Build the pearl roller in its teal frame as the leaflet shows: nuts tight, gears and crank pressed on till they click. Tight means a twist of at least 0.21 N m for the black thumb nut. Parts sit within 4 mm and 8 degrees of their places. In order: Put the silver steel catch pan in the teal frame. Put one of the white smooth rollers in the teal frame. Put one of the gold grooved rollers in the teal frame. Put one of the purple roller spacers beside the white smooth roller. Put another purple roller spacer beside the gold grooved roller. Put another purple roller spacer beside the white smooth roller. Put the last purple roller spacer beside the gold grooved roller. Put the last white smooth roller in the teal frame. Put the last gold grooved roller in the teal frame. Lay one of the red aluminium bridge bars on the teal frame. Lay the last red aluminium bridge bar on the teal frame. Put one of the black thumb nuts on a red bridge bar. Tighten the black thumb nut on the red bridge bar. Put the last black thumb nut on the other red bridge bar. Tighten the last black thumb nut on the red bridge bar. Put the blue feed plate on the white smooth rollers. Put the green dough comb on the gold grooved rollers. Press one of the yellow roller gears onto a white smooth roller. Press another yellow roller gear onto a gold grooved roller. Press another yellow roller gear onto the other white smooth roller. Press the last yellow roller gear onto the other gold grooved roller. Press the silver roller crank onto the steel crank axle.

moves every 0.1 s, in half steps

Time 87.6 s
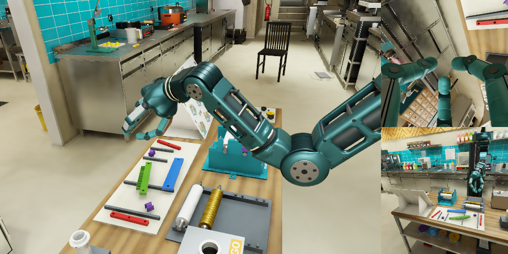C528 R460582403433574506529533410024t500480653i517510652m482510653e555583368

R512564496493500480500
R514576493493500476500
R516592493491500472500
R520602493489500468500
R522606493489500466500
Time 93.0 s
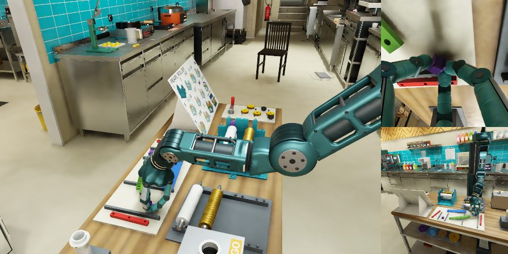C528 R466641399479597488549500413011t500472652i506503653m495503653e549578370

R517438521500514500500
R535436541500522500500t500510496i484491489m516491489
R552438560500528500500t500512496i482490488m518490488
R567444574500530500500t500513495i480488486m520489486
R573448579502530500500t500514495i479488485m520488485
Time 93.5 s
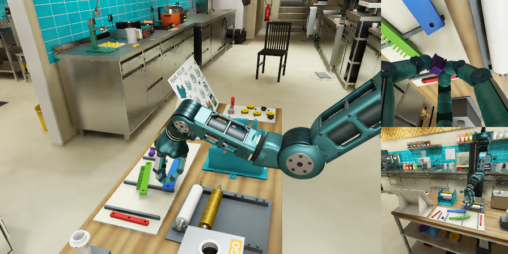C528 R478625412476597494528501404011t500472652i506503653m495503653e555582372

R577450577502530498500m521488485
R581450573500530498500
R585452571500528498500
R587452569502528498500
R588454567502528498500
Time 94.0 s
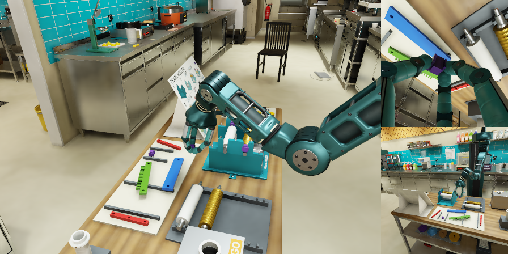C528 R497613429475597500505502400010t500472652i506503653m495503653e563585379

R592458563500530498500
R594464559500530500500
R588478551500530500500
R578496541498528500500
R557516528498522498500
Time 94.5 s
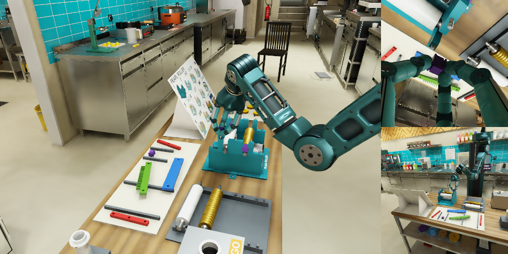C528 R522606444476597507476501403010t500472652i506503653m495503653e570586384

R537528517498516498500t500509497i484491490m515491490
R516522507500510500500
R504508502500504500500
hold
hold
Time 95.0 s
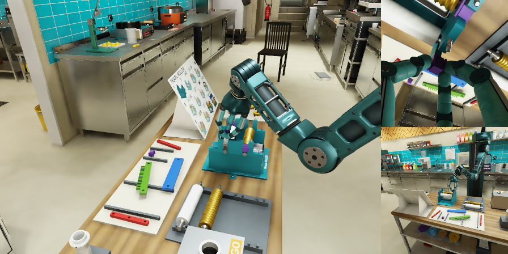C528 R525610446477597507471500404011t500472652i506504653m495503653e573588384

R500500500
R498502500500498500500
R496504500
R498508500498498498500
R500510500
R500512500
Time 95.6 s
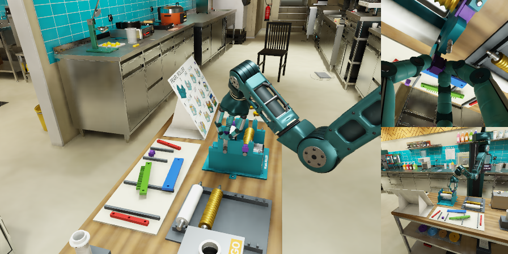C528 R524611446477597506472500404011t500472652i506504653m495503653e573588384

R500512500
R500510500
R500508500
R500510498
R500510498
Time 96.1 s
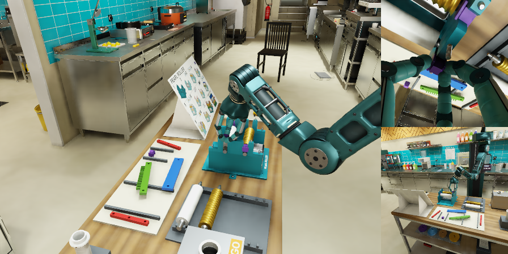C528 R524614446477597506472499404011t500472652i506503653m495503653e573588383

R500512500
R500512500
R500512500
R500510500
R500512500
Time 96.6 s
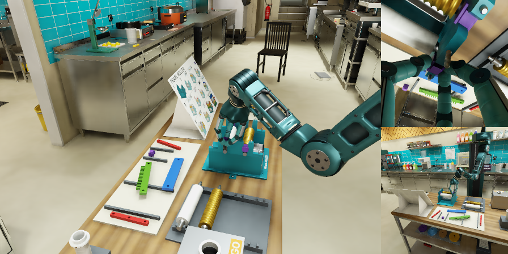C528 R524617446477597506472499404011t500472652i506503653m495503653e574589382

R500512500
R500510500
R500508498
hold
R500502500
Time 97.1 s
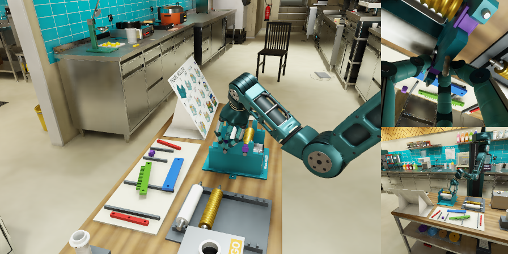C528 R524620446477597506472500404011t500472652i506503653m495503653e575590381

hold
hold
hold
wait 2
R500498500
hold
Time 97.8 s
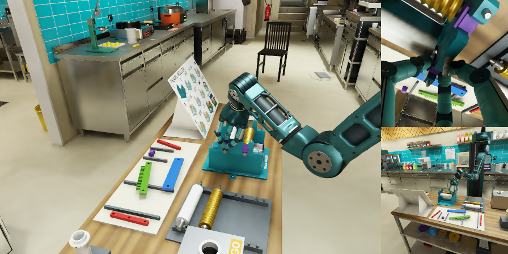C528 R524620446477597506472500404011t500472652i506503653m495503653e575590382

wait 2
Rt500492500
Rt500493499
Rt500493499
Rt500493500
Rt500497501
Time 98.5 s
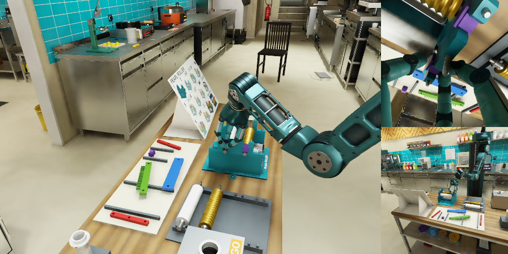C528 R524619445477597506472500404016t500464651i506503653m495503653e575590382

Rt500499501
hold
Rt500501500
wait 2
R500478496
R500454494500502504500
R494436490494514512500
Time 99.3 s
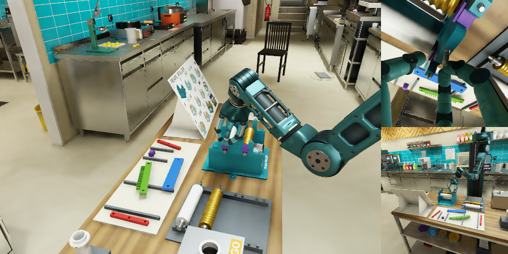C528 R524615445476597507472500404017t500463652i506503653m495503653e574589382

R485436485489530520500
R465452473483548533500
R444476458477558541500
R430498447473560541500
R426512439475558539500
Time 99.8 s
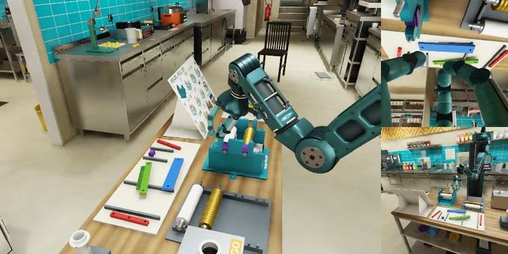C528 R513605437452587507439473425017t500463652i506503653m495503653e570587382

R424522435475556537500
R424524433475554535500
R423526431475552531500
R425524429477550529500
R429522425477550527500
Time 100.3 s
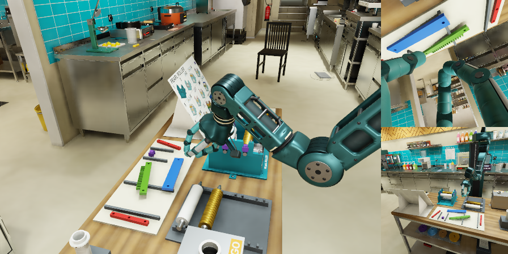C528 R492611419434573519426441468017t500463652i506503653m495503653e568589373

R431516420475550525500
R435510416473550523500
R437504414473550521500
R441498410473550517500
R443492406471552515500
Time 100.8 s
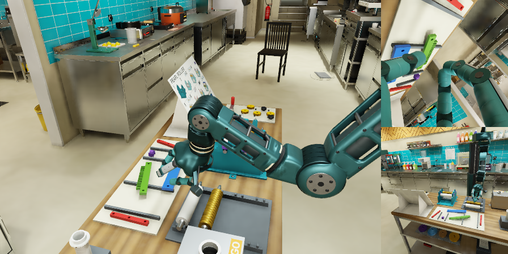C528 R475613397433565534436425516017t500463652i506503653m495503653e561588364

R446484402469552515500
R448480400466552513500
R452476396464554513500
R454472394464554511500
R456466388462556511500
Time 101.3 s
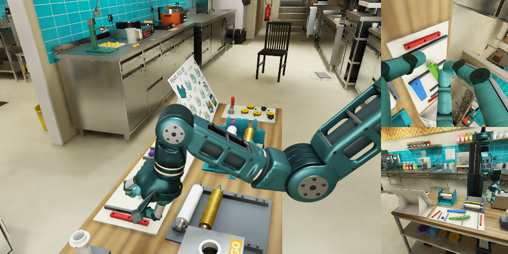C528 R462608371444570545464431563017t500463652i506503653m495503653e549581354

R458462385460556511500
R460460383460556509500
R464458385458556510500
R466454385458556510500
R468454385458556510500
